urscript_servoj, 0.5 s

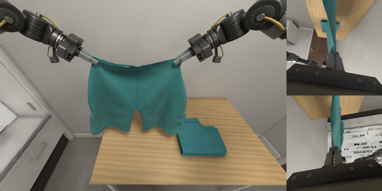R joints 107 41 -81 88 -60 38 66, 586 -140 568, 7 78 -62, -99 0 -11, 4. L joints 115 47 -96 86 -53 48 63, 586 202 568, 7 -79 -61, 99 0 11, 4. Torso joints 875. Base. Head 0 42. Camera 133 0 778, 74 0 -67, 0 -100 0
servoj([1.8726, 0.7125, -1.4128, 1.5304, -1.0510, 0.6626, 1.1521]) # right
rq_move(246) # right
servoj([2.0103, 0.8159, -1.6669, 1.5058, -0.9293, 0.8294, 1.0992]) # left
rq_move(247) # left
set_torso([0.875])
set_base([0.000, 0.000, 0.0000])
set_head([0.0008, 0.7327])

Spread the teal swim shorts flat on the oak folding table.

servoj([1.8994, 0.6616, -1.4743, 1.4420, -0.9858, 0.4911, 0.9415]) # right
rq_move(241) # right
servoj([2.0041, 0.7684, -1.7030, 1.4087, -0.8417, 0.6888, 0.8891]) # left
rq_move(243) # left
set_base([0.000, 0.000, -0.0001])
set_head([-0.0017, 0.7354])
